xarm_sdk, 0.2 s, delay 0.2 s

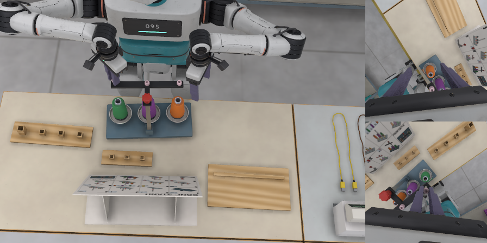R 308 -127 316, 0 0 -100, -70 -71 0, 16. L 314 179 307, 3 8 -100, 93 -37 0, 90. Base. Camera 1084 93 1677, -42 2 -91, -4 100 4
right.set_servo_cartesian([307.8, -126.8, 315.7, -180.0, 0.1, -44.5])
right.set_gripper_position(109)
left.set_servo_cartesian([314.2, 179.5, 307.5, -179.9, -5.1, 68.3])
left.set_gripper_position(600)
base.move(0.0, 0.0, 0.0)

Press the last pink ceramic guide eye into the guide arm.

right.set_servo_cartesian([309.2, -125.8, 298.6, -179.9, 0.1, -44.5])
right.set_gripper_position(69)
left.set_servo_cartesian([314.3, 179.4, 307.6, -179.9, -5.1, 68.3])
base.move(-0.1, 0.0, 0.0)
